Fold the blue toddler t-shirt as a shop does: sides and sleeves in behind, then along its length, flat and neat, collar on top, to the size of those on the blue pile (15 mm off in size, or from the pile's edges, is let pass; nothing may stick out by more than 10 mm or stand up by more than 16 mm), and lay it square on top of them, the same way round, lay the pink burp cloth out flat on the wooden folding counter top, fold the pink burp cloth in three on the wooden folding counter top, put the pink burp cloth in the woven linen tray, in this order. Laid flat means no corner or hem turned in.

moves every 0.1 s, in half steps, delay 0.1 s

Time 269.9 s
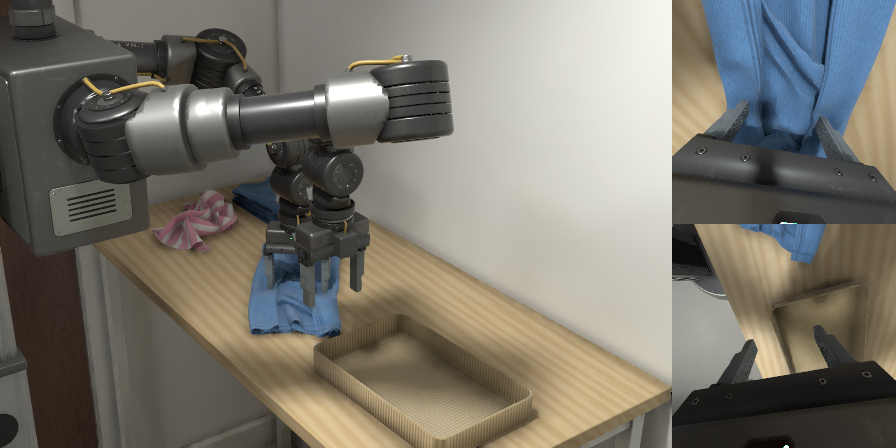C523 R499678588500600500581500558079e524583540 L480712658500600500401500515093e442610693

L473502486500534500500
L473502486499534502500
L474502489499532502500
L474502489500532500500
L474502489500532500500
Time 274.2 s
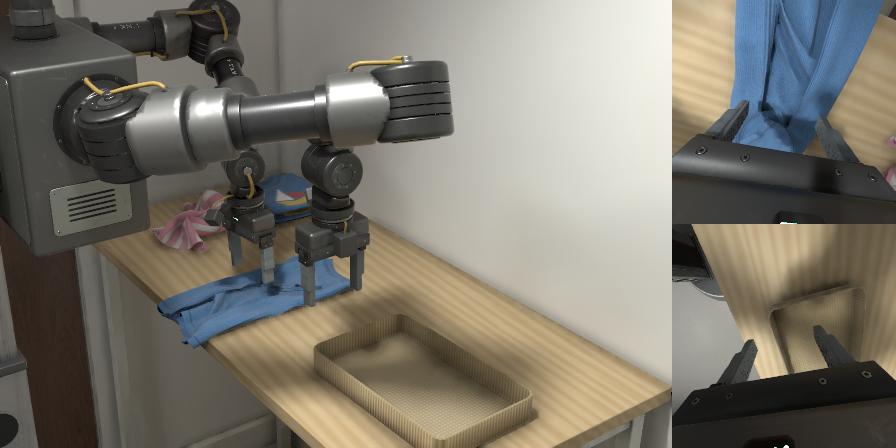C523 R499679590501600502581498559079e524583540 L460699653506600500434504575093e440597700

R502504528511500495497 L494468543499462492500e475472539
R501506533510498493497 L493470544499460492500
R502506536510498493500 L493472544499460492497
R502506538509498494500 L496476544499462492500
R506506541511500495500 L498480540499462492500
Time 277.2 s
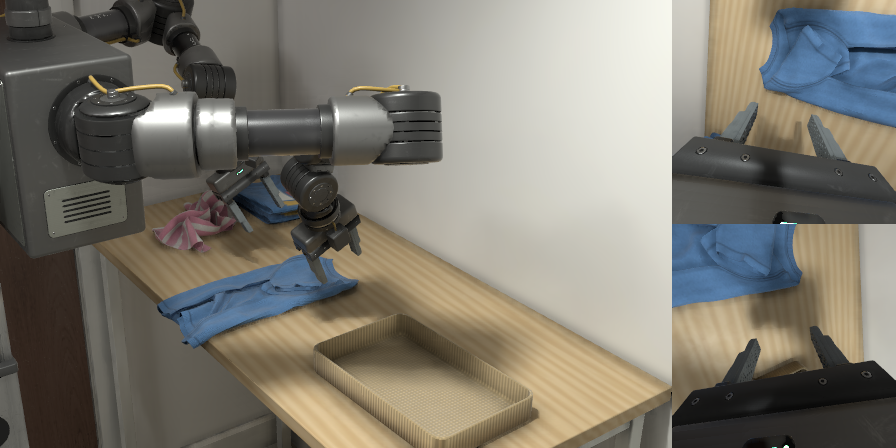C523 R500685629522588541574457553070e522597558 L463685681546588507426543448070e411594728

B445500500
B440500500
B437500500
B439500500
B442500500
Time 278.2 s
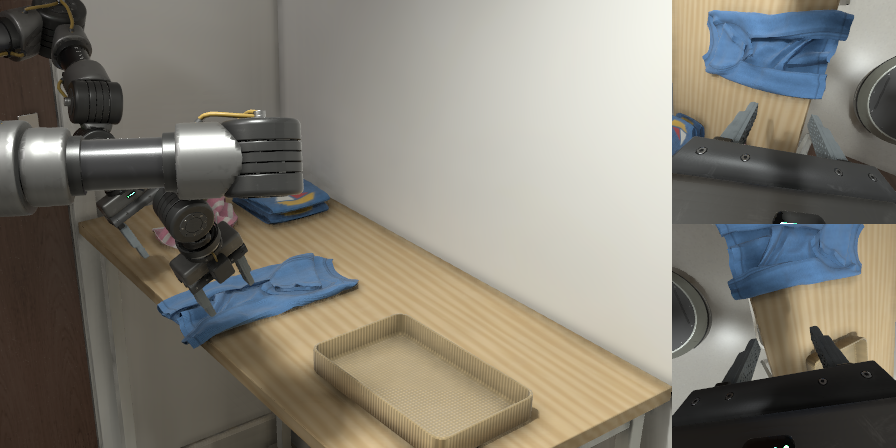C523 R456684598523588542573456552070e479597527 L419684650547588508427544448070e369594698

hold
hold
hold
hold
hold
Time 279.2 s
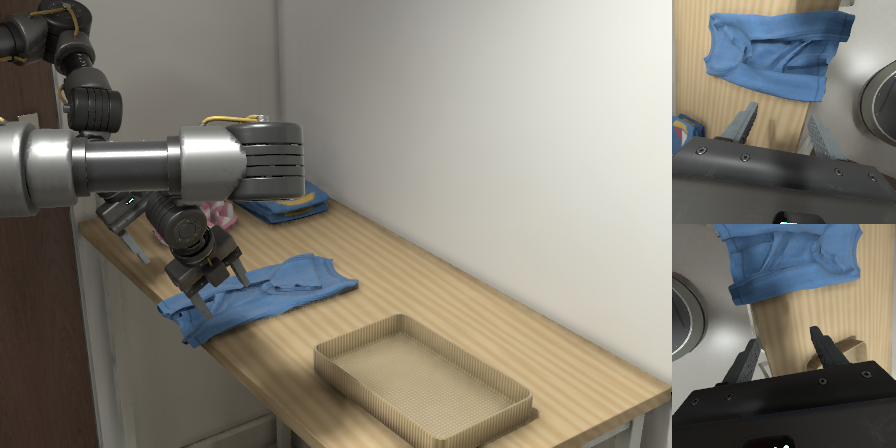C523 R454686601526586545572452551070e478600530 L420686649551585510429548449070e370596696

R452528532511498488500 L500528466508500486500
R450530533511500488500 L502530467508500486500
R452532530511500488500 L500532468509500487500
R459532527509498487500e464540578 L499532470509500487500
R468534521510498485500e469546561 L499532474508500486500
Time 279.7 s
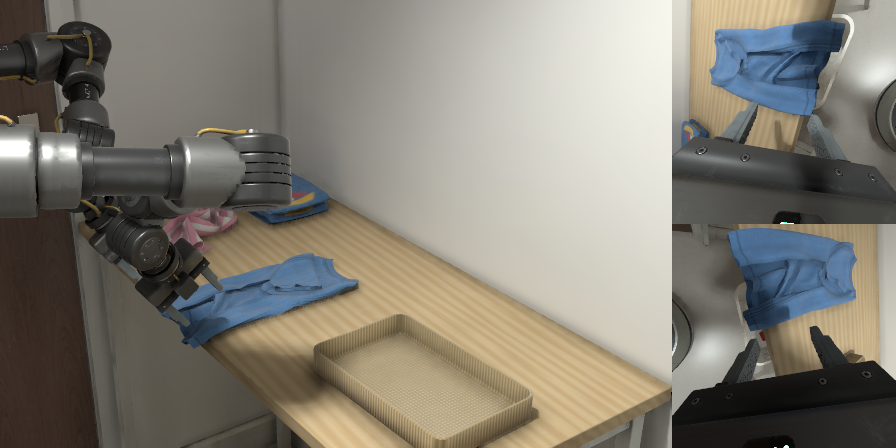C523 R442694609534578553565440547070e473610548 L420694641561578515435560454070e380605686

R478534514511498488500e474544533 L502532484508502486500
R488536506509500491500e489540502 L500536493507500490500
R496538502506500492500e496520495 L500538500506500492500
R498536499505500493500e496494509 L500536500505500493500
R500534500503500495500e487472540 L499534502505500493500
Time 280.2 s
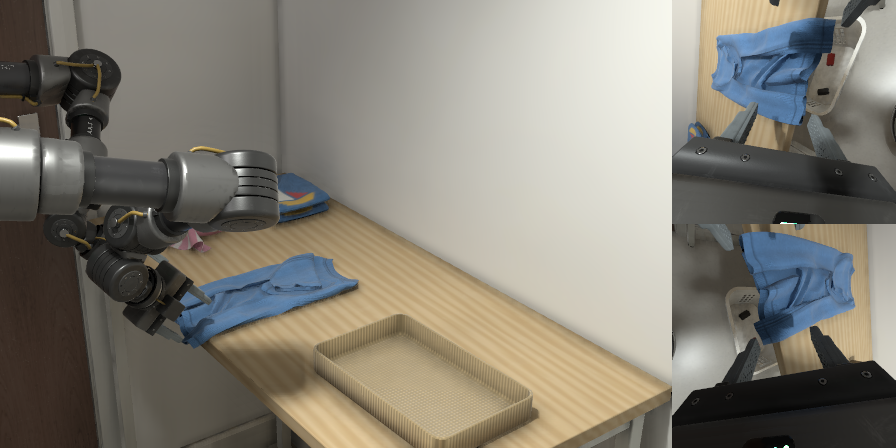C523 R438703611540570558559431542070e468620555 L420703638568571519441569458070e385616678

R503526502502500497500e481462555 L502530501
R507520505501500498497e480466552 L505524506501500498497e522476483
R511518508e486476534 L511518508e519472487
R516518509500500500496e493486517 L513516509e515476489
R516514509e500494503 L514512508e513480492
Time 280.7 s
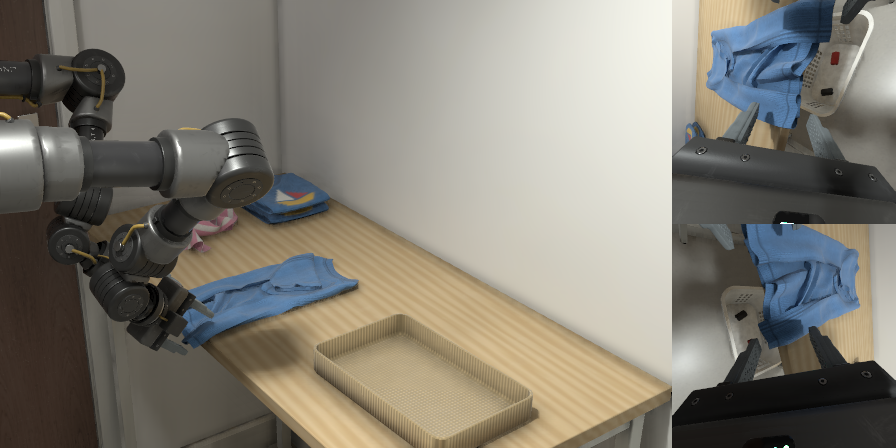C523 R439709613542569560557429541066e464613566 L422709639570568521443571459067e387615674

R511510508e502500497 L510510507e507488497
Re502502497 L507504505e504492501
Re503498500 Le503496502
Re500500500
R500500500e500500500
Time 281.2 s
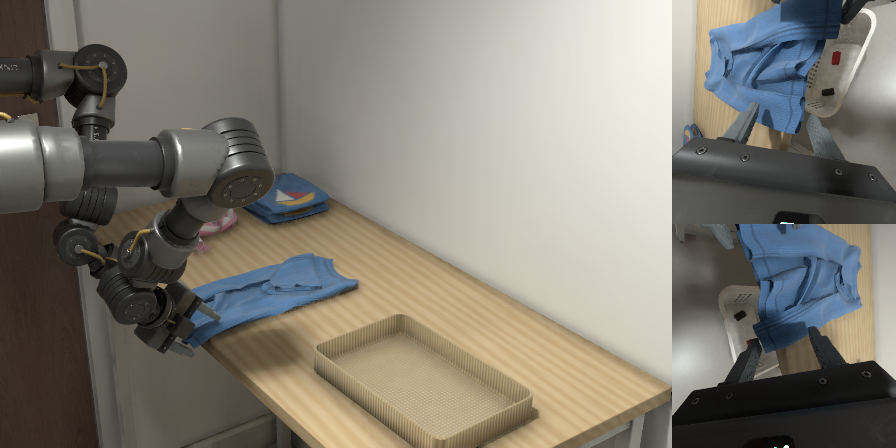C523 R441711614542568560557429541066e464613566 L424711640570569521443571459067e389612673

Re502498501
L500500500
hold
hold
R500500500500498500474 L500500500500500500473
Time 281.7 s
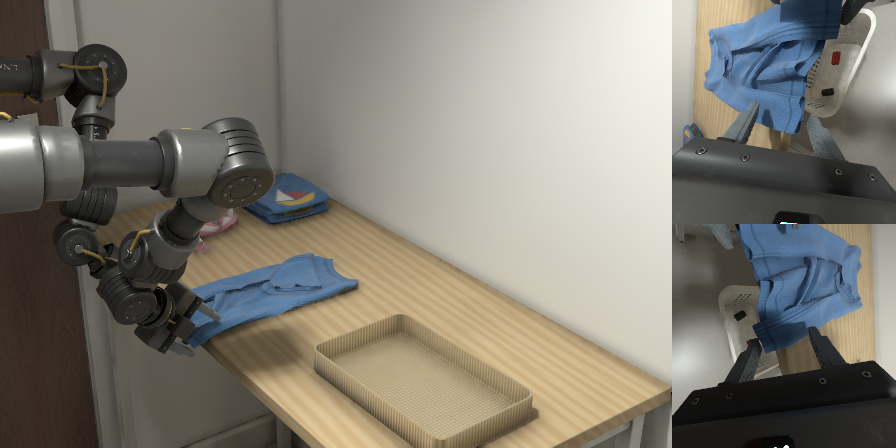C523 R441711614542568560557429541066e464613566 L424711640570569521443571459067e389612673

hold
hold
hold
hold
hold
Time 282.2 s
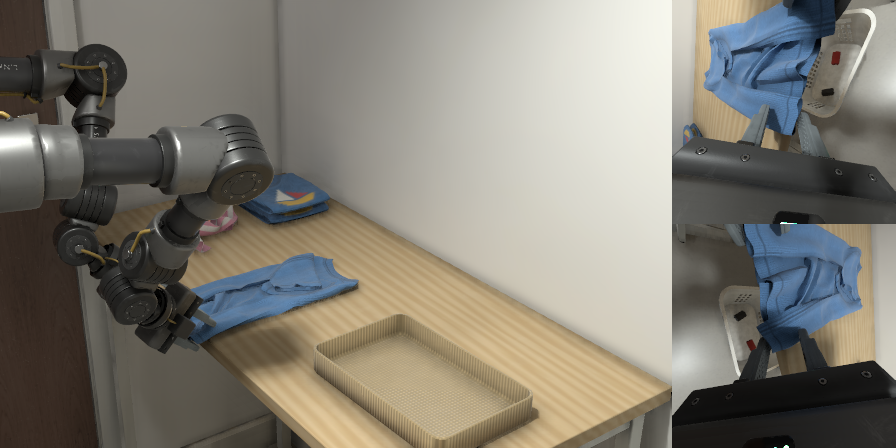C523 R442711614541568560557429541040e464612567 L424711640570569521443571459040e389612673

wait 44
R500498500500500500490 L500500500500500500475
R500498500500500500490
R500500500500500500490
R498500499500500500490
R498500499500500500490
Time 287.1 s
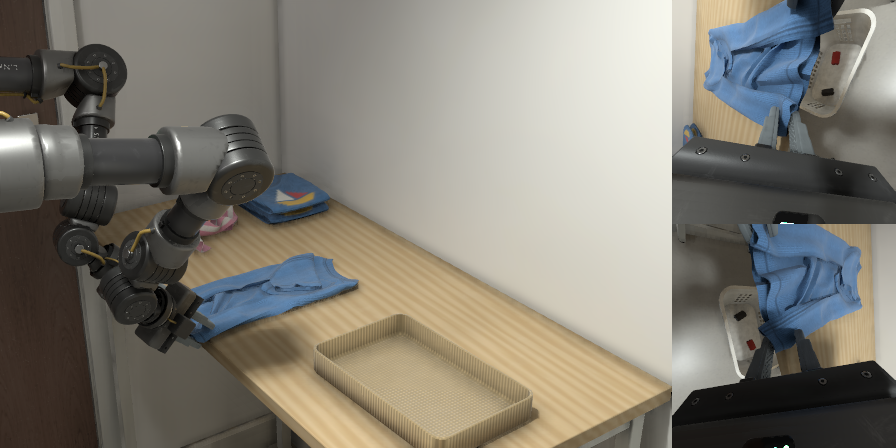C523 R442711614541569560557429541028e464612566 L424711640570569521443571459015e389612673

R500500500500500500490
R500500500500500500493
hold
hold
R500500500
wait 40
R500500500500500500493 L500500500500500500492
R500500500500500500493 L500500500500500500492
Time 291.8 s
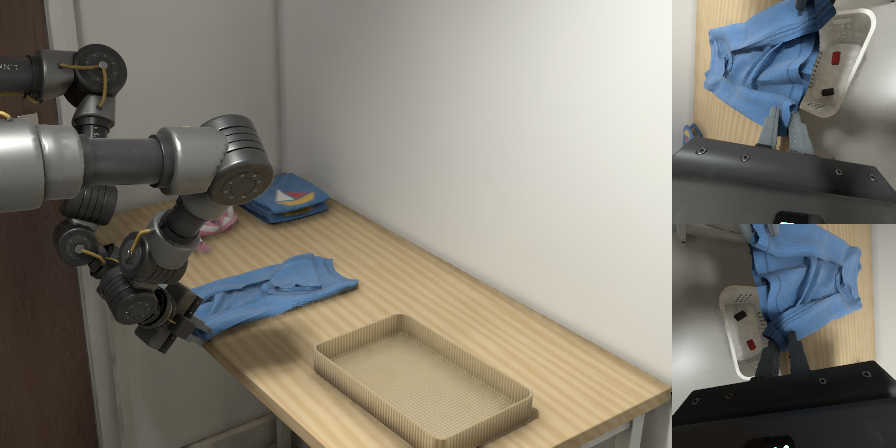C523 R441711614541569560557429541013e464612566 L424711640570569521443571459015e389612673

R500500500500500500493 L500498500500500500494
R500500500500500500495
hold
hold
hold
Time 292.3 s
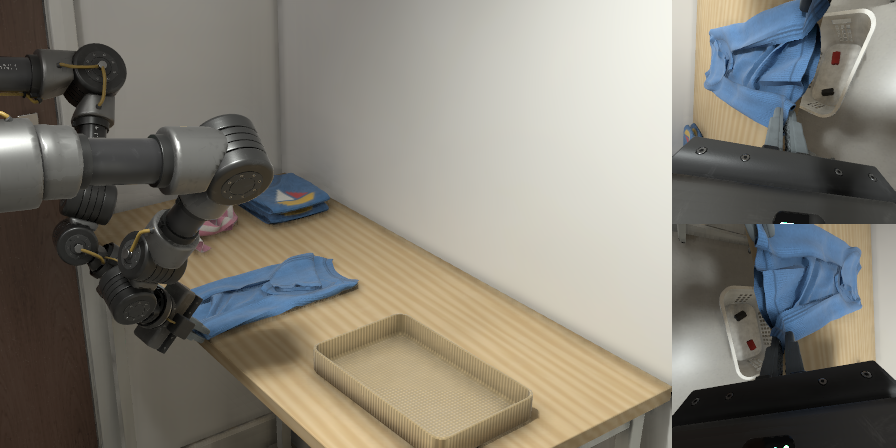C523 R441711614541569560557429541005e464612566 L424711640570569521443571459005e389612673

R502500501500500500490 L500502500500500500490
hold
R502502501
L500500500
hold
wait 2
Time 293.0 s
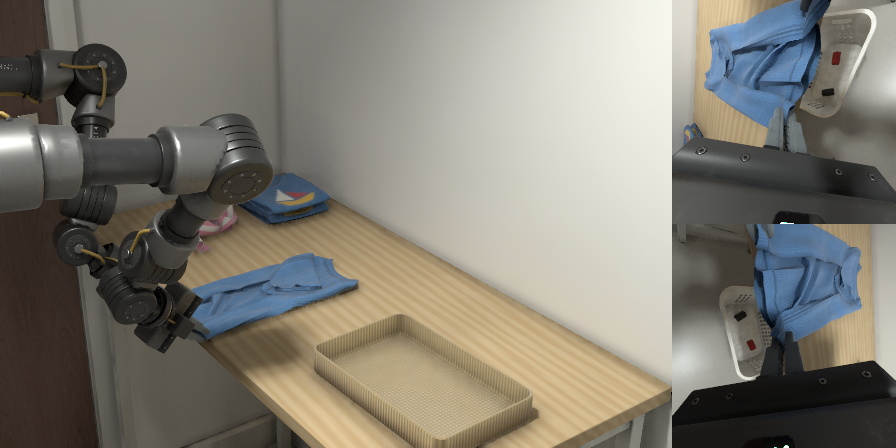C523 R441711614541568560557429541005e464612567 L424711640570569521443571459004e389612673

R499496502495500507500e526524452 L500494500495500507500e487498522
R500486503491502513500e539532420 L498484499491500513500e478494541
R504474501490502515500e539528420 L500474500490500515500e470488550
R506466502490500515500e523506447 L502468501490500515500e469482544
R503466502490500515500e515496464 L499468502490500515500e472484539
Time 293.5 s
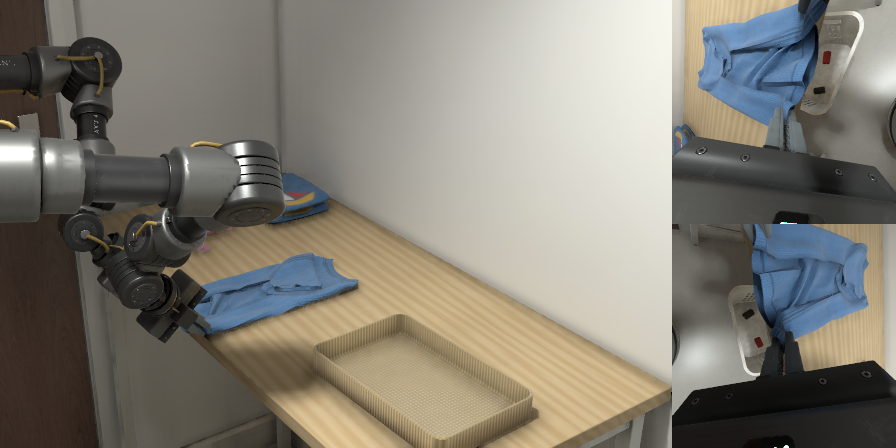C523 R442708614536575556563437545005e469617555 L424708640564575517437563455004e385611679

R502468504490500515500 L499468502490500515500e473488535
R505472503488500516500 L500472503488500516500e472488532
R505476503484500518500 L502476504487500518500
R505476503483500520500 L504476505486500520500
R504474505483502520500 L504474505487500522500
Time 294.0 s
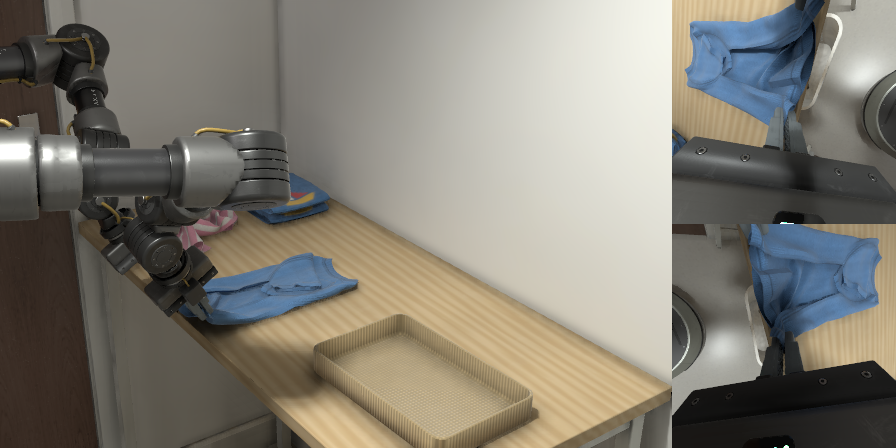C523 R443700615524585547571452551005e472610551 L424700641552585508429549449004e378607688

R505476506484502518500 L503476507487500522500
R504476508484500518500 L506476509488498521500
R504478508483500520500 L506478509488498521500
R504478508483500520500 L507478507487500522500
R503480507484500518500 L505480506487500522500
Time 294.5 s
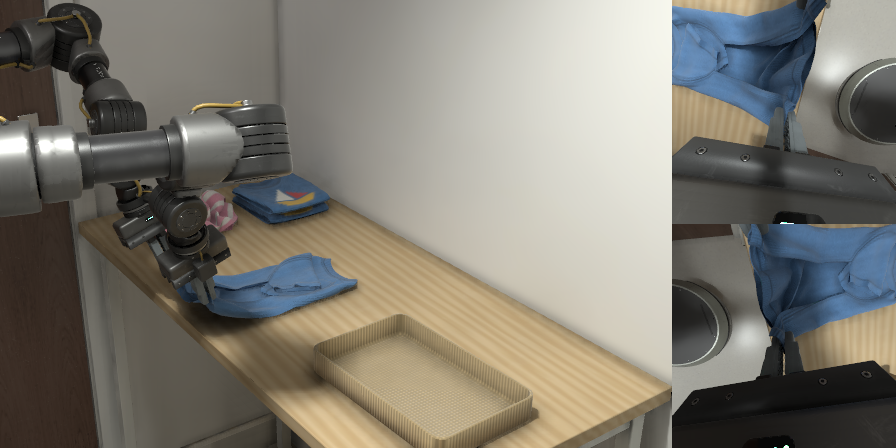C523 R444694617509594534578472556005e473601551 L425694643536593498422529444004e376598691

R503480507486500520500 L504480505487500522500
R502484504483500520500 L501484506488500521500
R500488503484500518500 L500488503487500518500
R500492503492500511500 L500492503492498511500
R500498500497500505500
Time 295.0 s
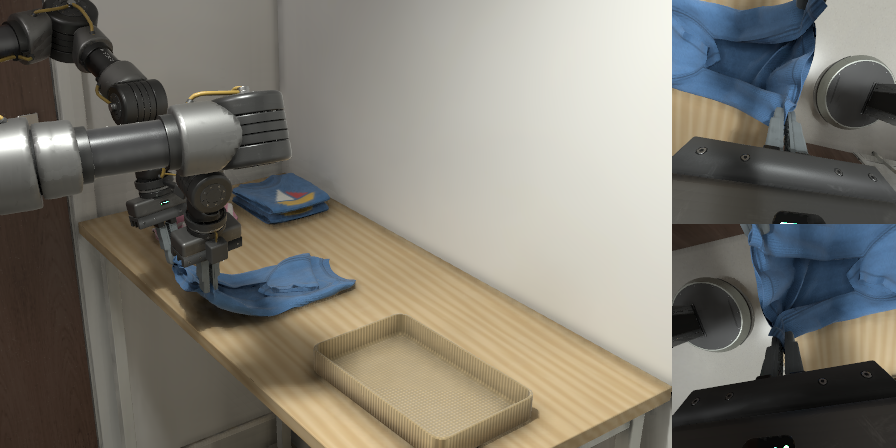C523 R444690618494597522581492558005e472597553 L426690644519597487419508442004e375594692

L500500500499500502500
hold
hold
hold
B503500500
B512500500
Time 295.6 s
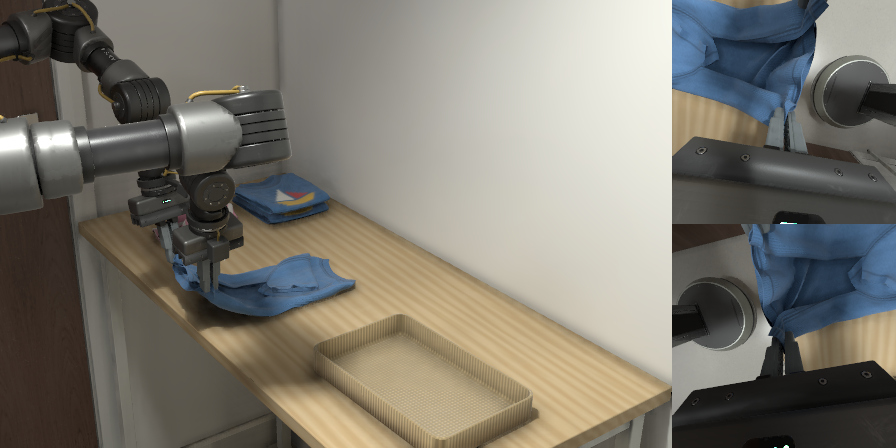C523 R444690618493598521581493558005e472596553 L426690644518598487419507442004e375594692

B525500500
B538500500
B549500499
B556500499
B561500499
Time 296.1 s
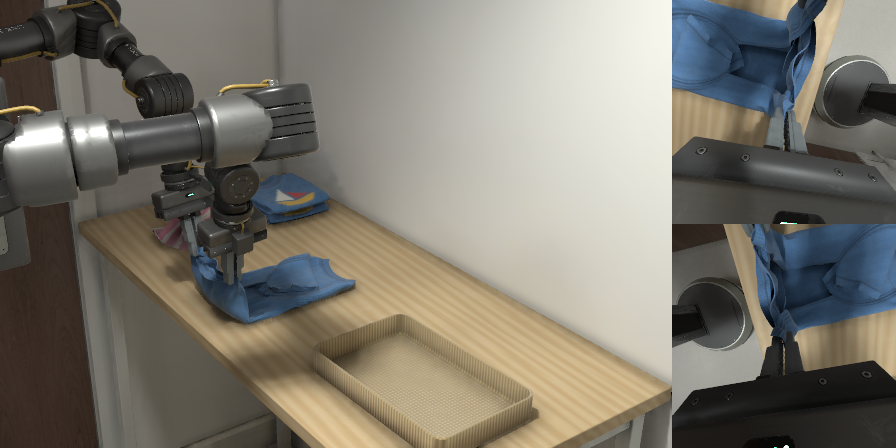C523 R457690626493598521581493558005e484596561 L438690652518598487419507442004e387594700

B561500499
B559500499
B553500499
B545500500
L497498498 B533500500
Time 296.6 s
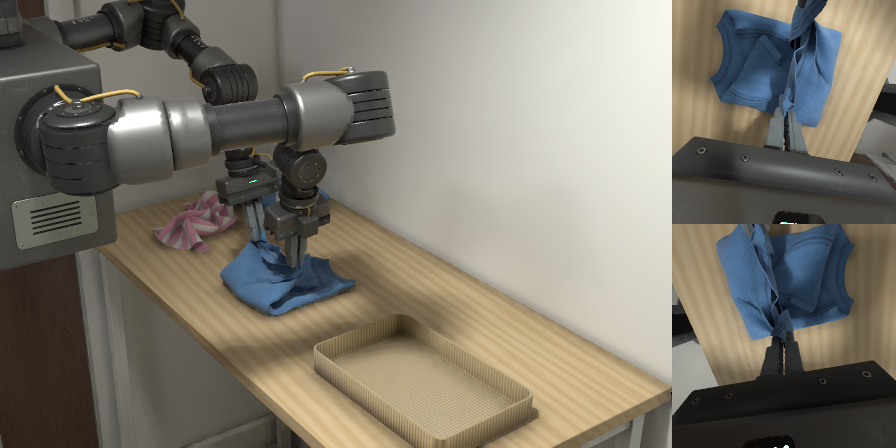C523 R483690644493598521581493558005e510596578 L464690670517598486419506442004e413594718

B519500500
hold
hold
hold
hold
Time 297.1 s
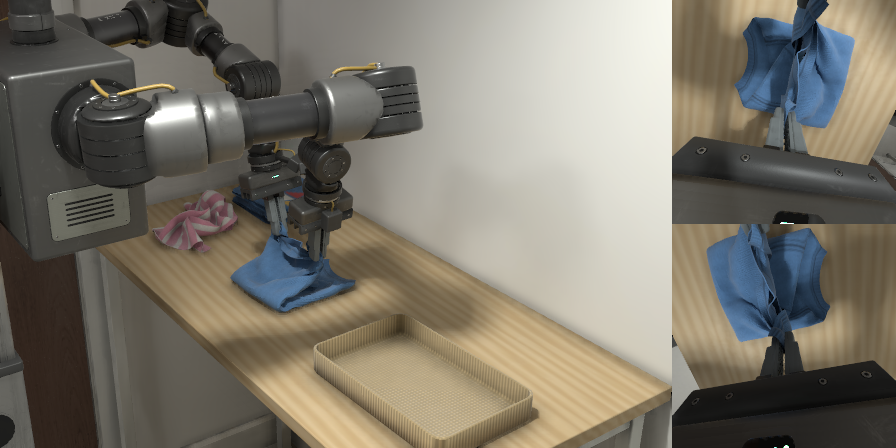C523 R490690649493598521581493558005e517596584 L471690675517598486419506442004e421594723

hold
hold
hold
hold
R502506504495500507500 L502506504495500507500
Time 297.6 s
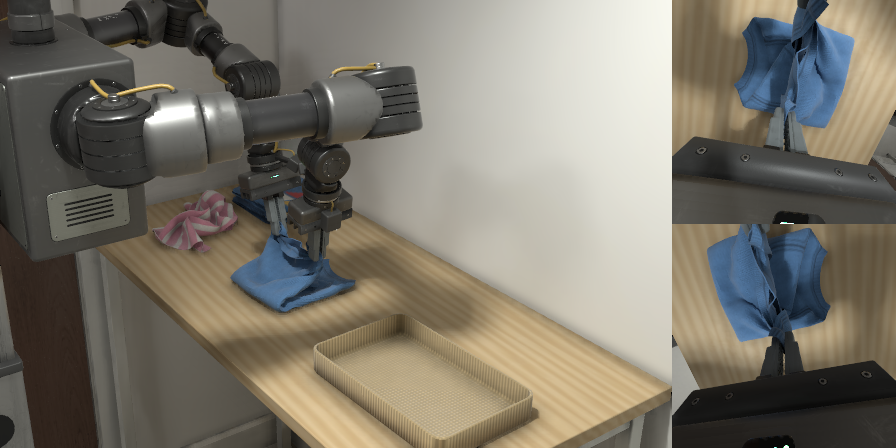C523 R490690649493598521581493558005e517596584 L471690675517598486419506442004e421594723

R510516510491500513500 L509516511491500513500
R516524516488500516500 L514524518488500516500
R516526519488500516500 L516526519490500515500
R516526516490500515500 L513524516490498515500
R512524514490500515500 L511522515490498515500
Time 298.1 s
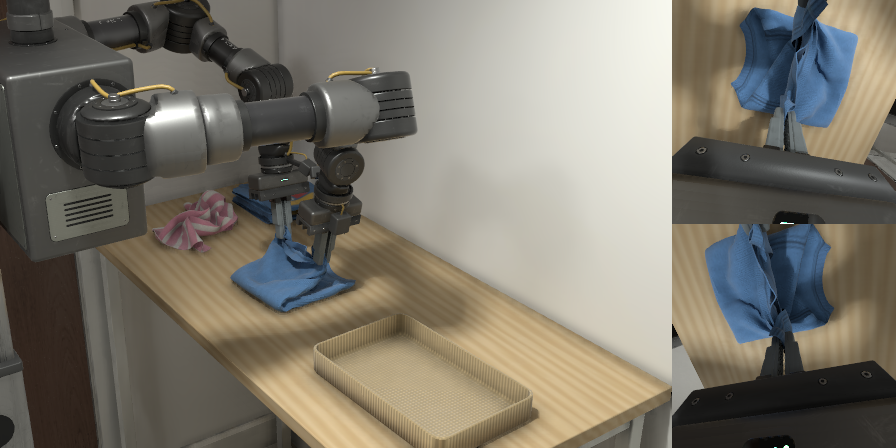C523 R493694652483598514581506558005e516600588 L474694678508598480419494442004e422597722

R511522513491500513500 L511522513491500513500
R509522511491500513500 L510522510492500514500
R509522509492500511500 L509522509494500513500
R508520506492500511500 L507520507492500511500
R505518506492500511500 L507520505492500511500
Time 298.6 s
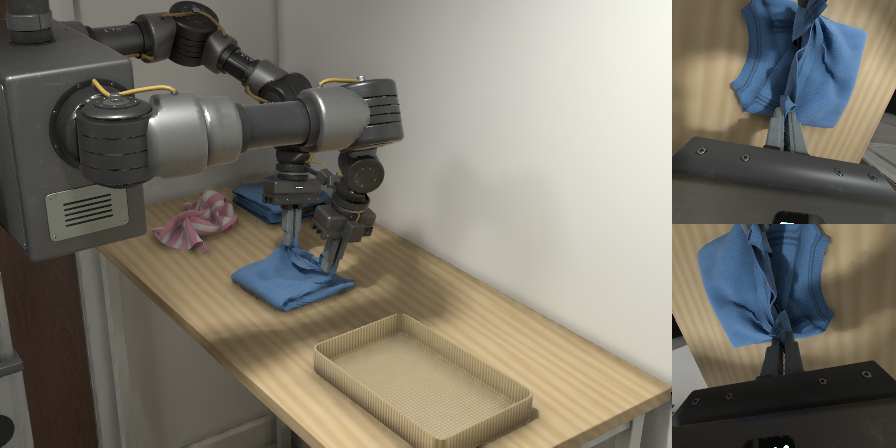C523 R495700655472596506580520557005e511605595 L476700681496596472421480443004e427602717

R505516506490500510500 L505518506492500511500
R504516505489500512500 L505516503492500511500
R502512504492500511500 L503510502492500511500
L502504501
R500500500499500502500
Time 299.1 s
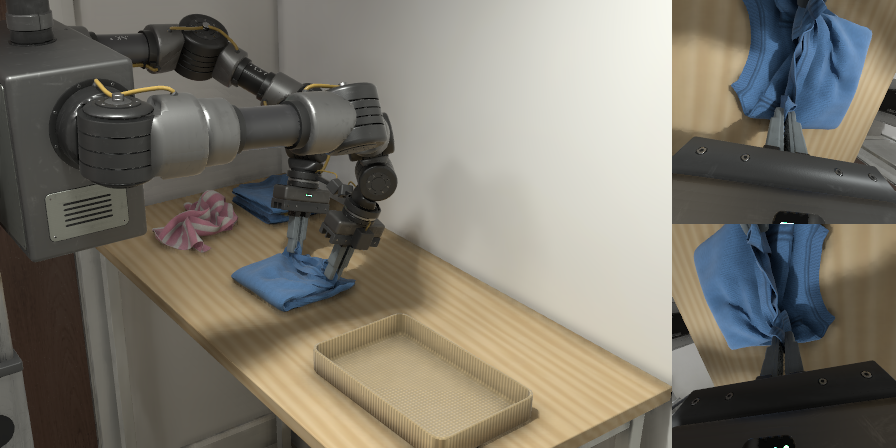C523 R497704656462592498577533555005e505610604 L478704683486592464423467445004e432607710

hold
hold
R500500500
R500500500499500502500
R500500500 L503500500
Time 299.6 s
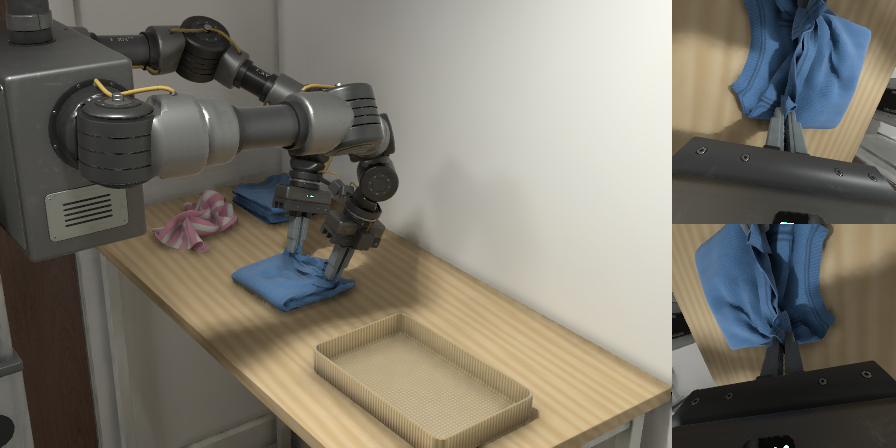C523 R497704656461592498577534555005e504610605 L478704683485592464423466445004e432608709

R502500501 L505500496
L506500495
R503500502 L507500493
L507500493
R503500502501500498511 L508500496500500500512
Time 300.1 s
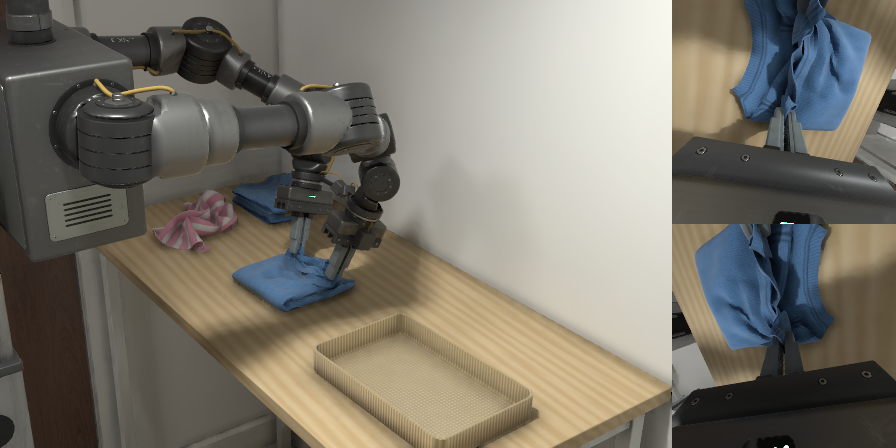C523 R497704657461592497576534555005e503610606 L479704682485592464423467445004e433608708

R506500502505500493500 L507500500503500495500
R509498504509500487525 L508498506509500487526
R513496509514500480500 L513498509514500480500
R515496513517500476504 L516496512517500476512
R518496513518500474500 L518496513518500474500
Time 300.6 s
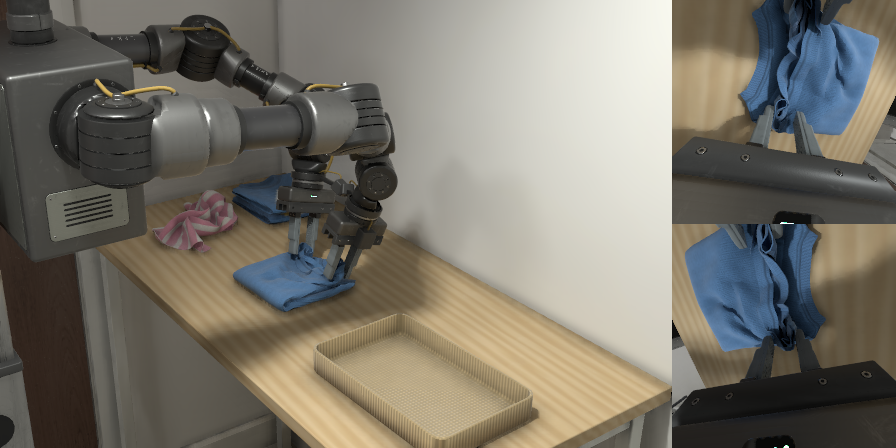C523 R499704658469595503579525557030e507609602 L481704682492595469421475444030e432607710

R518496513516500477500 L518494513516500474500
R518496513518500478500 L519496511515500476500
R520498514517500480505 L520498514515500479505e491490513
R520496514514500480500 L520496514514500480500e493490510
R520494514513500482500 L520494514513500482500e494490508
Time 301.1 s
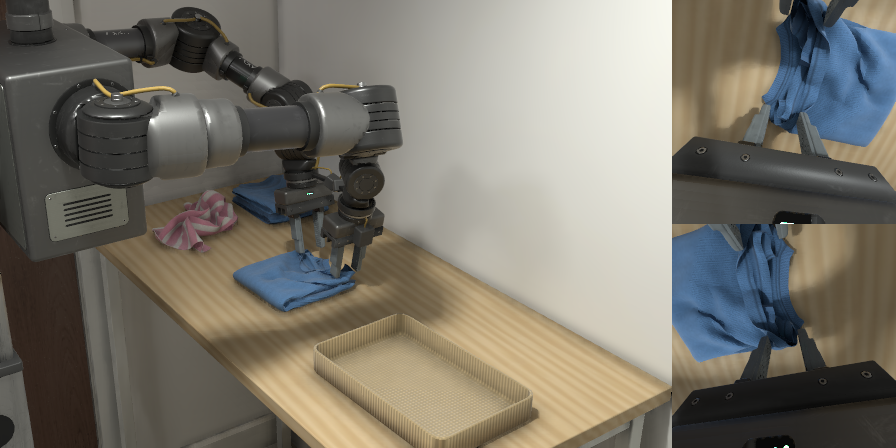C523 R504704661489598517581499558038e512607594 L486704686513598484419501442038e427604716

R516492512512500484500 L517492514512500484500
R513488509510500485503 L513488509510500485503
R508480503505500489500e503478495 L504482505509500491500
R502474497500502493500 L495474504507498497500
R499466492498502496500 L490466503503498502500
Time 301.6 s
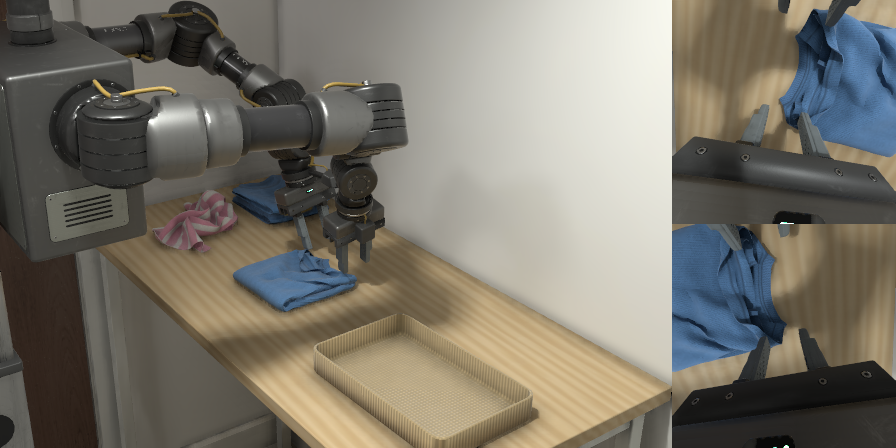C523 R508701664502597526580483558041e513605592 L490701689526596493420517443041e426602718

R498462486497500498504 L488462504503498502503
R498464486495500497500 L488464504505500503500
R500470490 L490470503
R499482494 L496482499
R500494497497500500500
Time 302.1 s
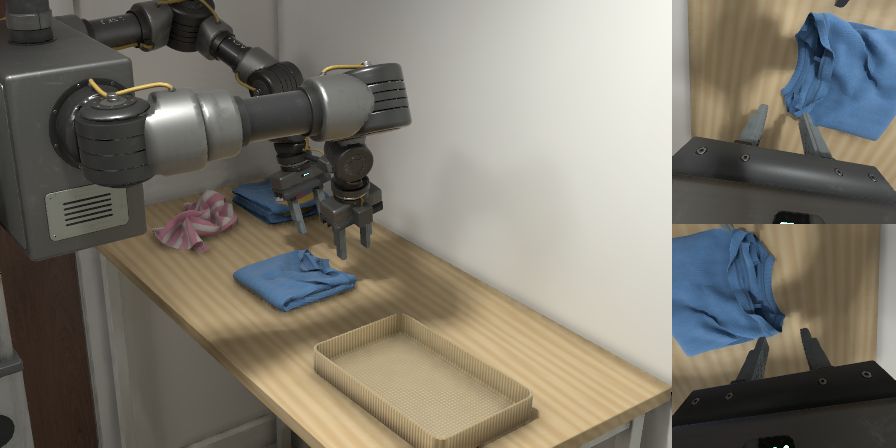C523 R507692661505597524580482557045e514597591 L487692689524597497420518443044e425595719

R500500500 L500498500
hold
hold
R491498499498514503505 L492496504500500500503
R482500497497528505510 L485494511500500497504
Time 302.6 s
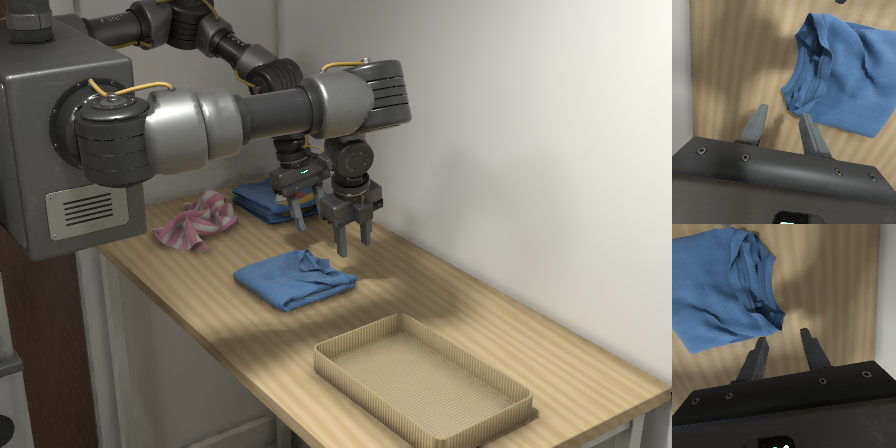C523 R507692661505597523580483558045e514597591 L487691690524597497420518443044e424594719

R473500500494534505500 L479490519
R467500501493534507506 L473488525500500497500
R463498501493534507500 L469486527498500496500
R462500498493536507505e484502526 L465486529498500496504e459484534
R460500501493536507500 L464484531500502497500
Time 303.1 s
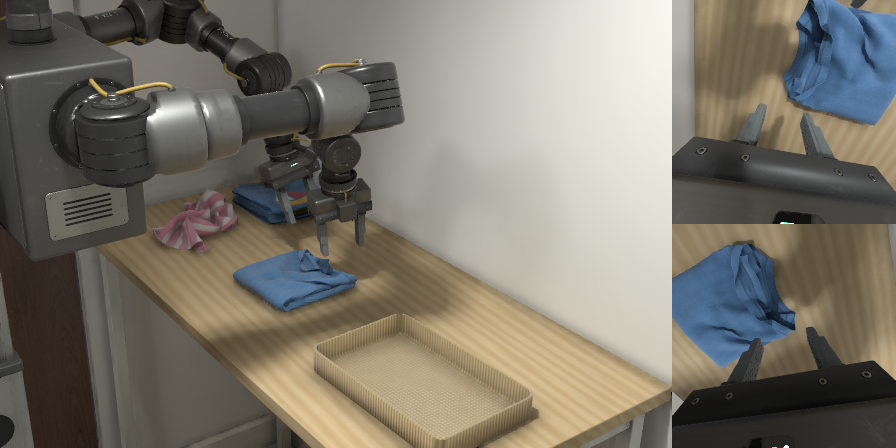C523 R501691661505599516593490534061e512598595 L481689694526596497420519443048e418592726

R460500501493534507504 L462482532500502497500
R463500501493534507500 L461482534500500497500
R467500501494534505505 L462482532498500496504
R469502502495532504500 L464482531
R470504504495530504504 L464484531500500497500
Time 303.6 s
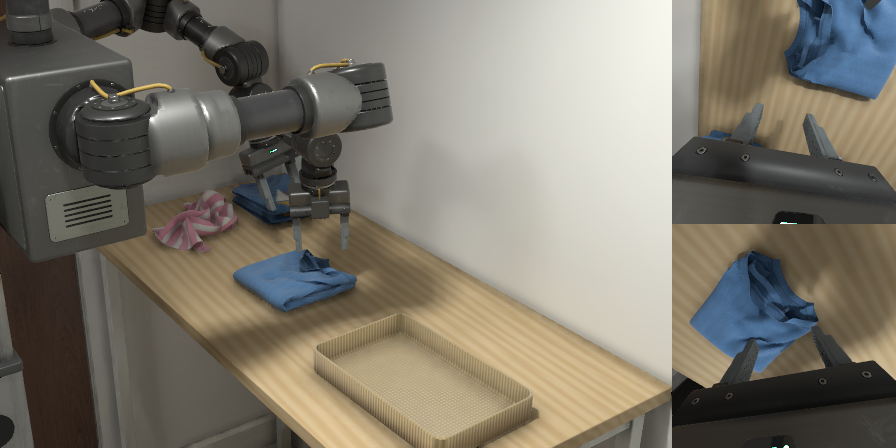C523 R491691661503600509600496504075e508600602 L472685702529596496421522443056e406589734

R472508505495530504500 L468486528500500497500
R472512505498530503505 L473488525498502496503
R472516505498530503500e484502523 L476488520498502496500
R474518506496530502503e479494527 L481490516
R477520505496530502500e480502525 L489494509500500497500
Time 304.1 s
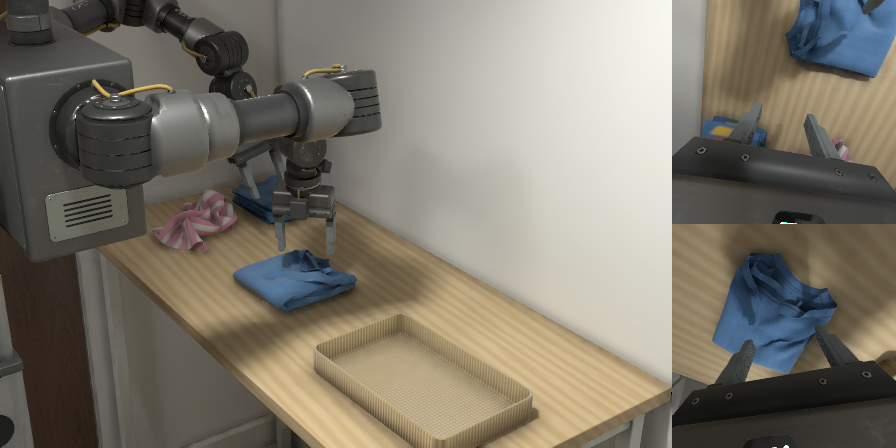C523 R484694662502600505597499477084e504603607 L464681709532594494421524443059e394587740

R479520505496530502500
R485520504495530504500
R489522502497528505500
R493524500499520502500
R496524499500512500500
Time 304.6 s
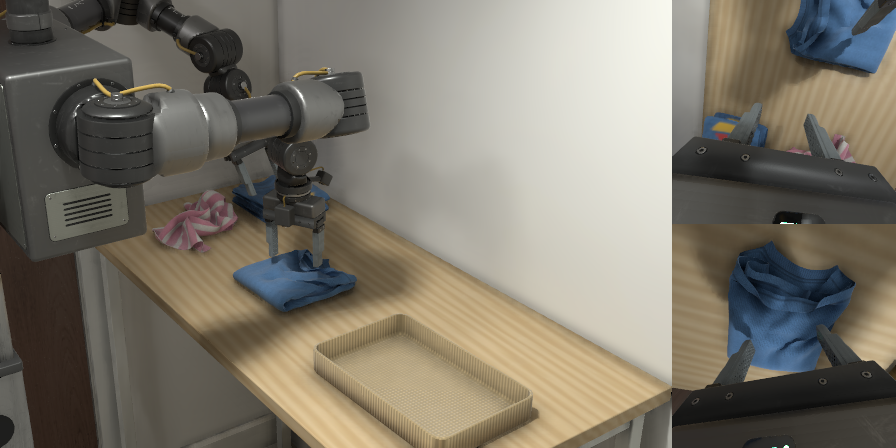C523 R479699663500600500588500452087e499607611 L463680710534594494421524443059e391587741

R496526499500506500500
R497526500500506500500
R497524500500506500500
R500518500500506500500
R500510500
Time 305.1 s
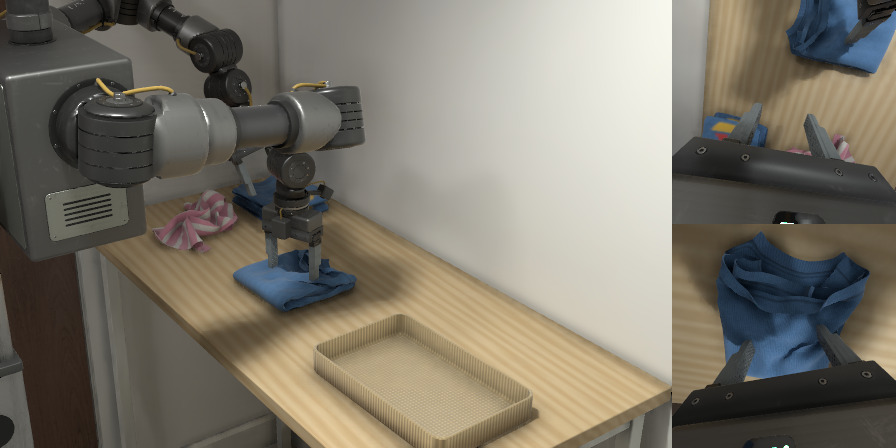C523 R478706663500600500583500445087e498612612 L463680710533594494421524443059e391587741

hold
hold
hold
hold
R500502500
hold
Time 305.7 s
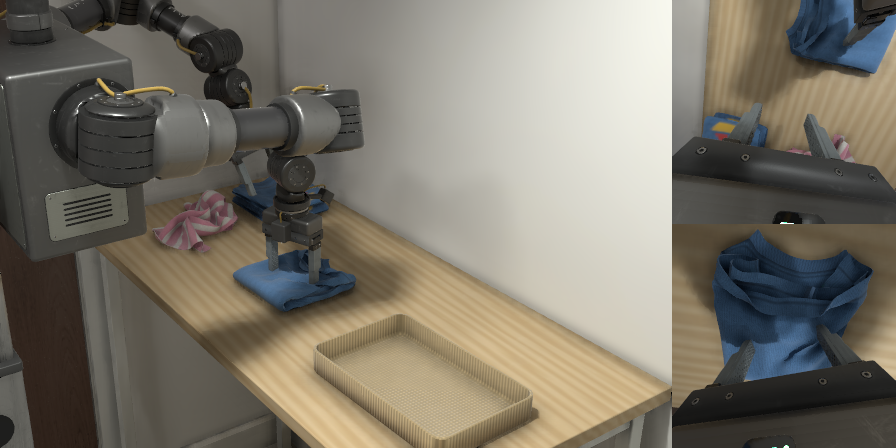C523 R478707663500600500583500444087e498613612 L463680710533594494421524443059e391587741

hold
hold
R500502500
hold
hold
R500502500
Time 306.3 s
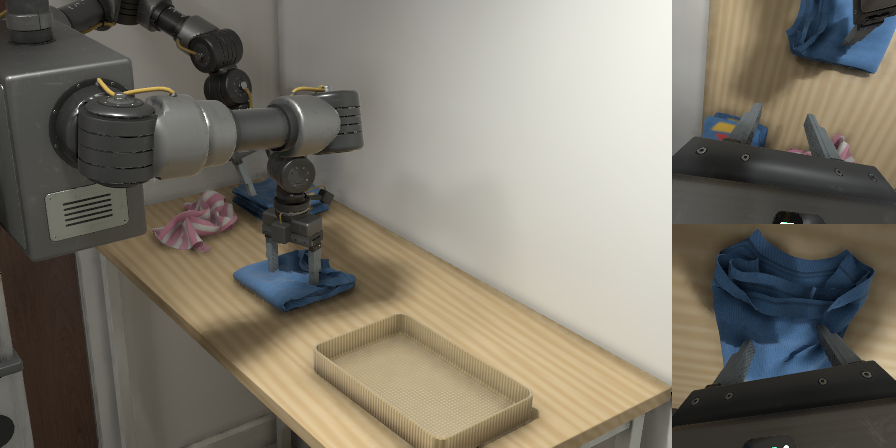C523 R478708664500600500583500444087e498613612 L463680710533594494421524443059e391587741

hold
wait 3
R501502498
R503504500
R503504500500496500500
R502502501500490500500
